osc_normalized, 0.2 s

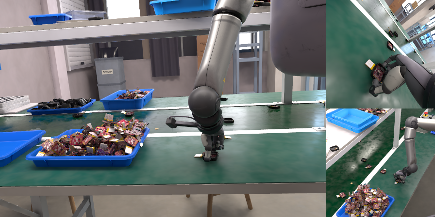R 415 -201 0, 0 0 -100, 44 -90 0, 26, tips 13 13 91, 13 66 91, 5 37 58, -8 34 52. Camera -17 303 291, 76 -61 -22, -64 -77 -7

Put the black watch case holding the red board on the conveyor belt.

[0.001, -0.006, 0.036, 0.000, 0.000, 0.000, 0.71, 0.000, 0.000, 0.000, 0.000, 0.000, 0.000, 0.000, 0.000, -0.009, 0.000, 0.000, 0.000]
